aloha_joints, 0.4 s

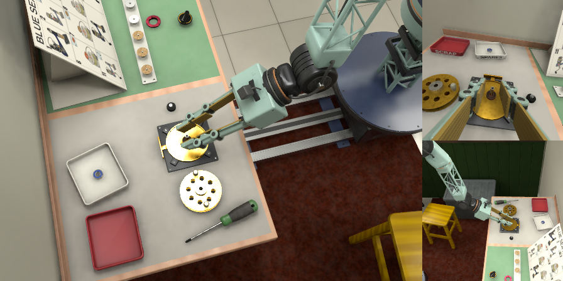R joints -24 57 111 -152 45 -7, 956 283 54, 82 0 -57, 0 -100 0, 36. Torso joints 154. Camera 1052 715 1050, -13 -37 -92, -96 27 3
[-0.413, 0.993, 1.944, -2.646, 0.778, -0.120, 0.20, 0.154]

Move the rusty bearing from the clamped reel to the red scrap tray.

[-0.413, 1.011, 1.940, -2.655, 0.790, -0.111, 0.20, 0.154]
